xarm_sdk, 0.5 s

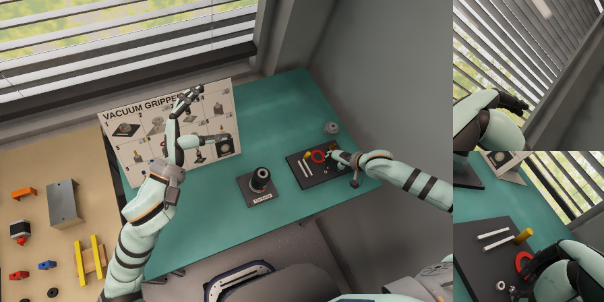R 404 -396 49, 0 0 -100, 97 26 0, 18, tips 13 24 104, 18 54 105, 3 55 105. L 447 43 540, 15 -98 12, -93 -18 -31, 81, tips 13 10 103, 18 -89 104, 3 -89 105. Base. Camera 182 134 953, 40 -19 -90, -35 -93 4
right.set_servo_cartesian([404.1, -395.7, 49.4, 179.7, -0.2, 105.0])
right.set_gripper_position(190)
right.move_thumb(12.7, 24.1, 104.4)
right.move_index(17.6, 54.4, 105.2)
right.move_middle(3.1, 55.0, 105.4)
left.set_servo_cartesian([446.7, 43.2, 539.8, -69.4, -70.4, 169.5])
left.set_gripper_position(850)
left.move_thumb(12.7, 10.3, 103.3)
left.move_index(17.8, -89.0, 104.3)
left.move_middle(3.4, -89.5, 105.3)
base.move(0.0, 0.0, 0.0)

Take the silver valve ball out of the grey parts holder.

right.set_servo_cartesian([404.7, -394.9, 24.5, 180.1, 0.1, 105.5])
right.set_gripper_position(193)
right.move_thumb(12.9, 24.3, 104.6)
right.move_index(17.9, 54.7, 105.8)
right.move_middle(3.1, 54.6, 105.8)
left.set_servo_cartesian([446.8, 43.4, 539.7, -69.1, -70.4, 169.1])
